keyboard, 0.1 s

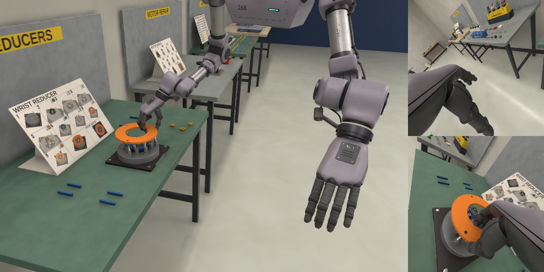R -216 572 1165, -1 100 -4, -87 -3 -50, 35, tips 15 22 124, 23 72 126, 5 72 126, -12 43 56, -28 41 50. L 251 392 474, 0 100 0, 57 0 82, 96, tips 15 12 123, 26 -105 124, 5 -106 125, -16 -106 122, -40 -102 103. Base. Camera 692, 1 46 89, 100 -3 0

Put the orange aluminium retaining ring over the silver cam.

R> d1 f3 k1 l1 x15
